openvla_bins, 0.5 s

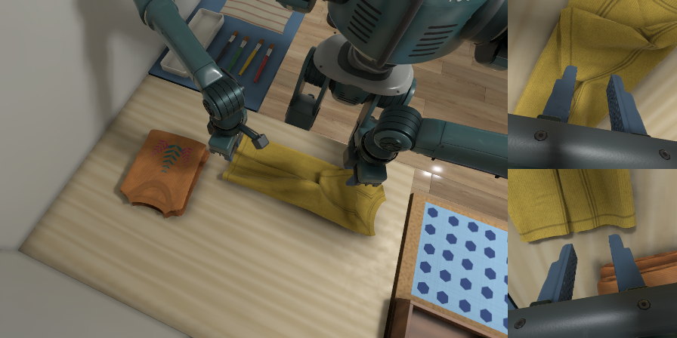R -57 -49 658, -1 37 93, -35 87 -35, 34. L 233 12 613, -1 37 93, -7 93 -37, 32. Base. Camera 684, 1 -38 -93

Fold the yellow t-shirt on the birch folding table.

133 140 148 127 129 134 73 151 121 166 127 126 124 75 128 128 128
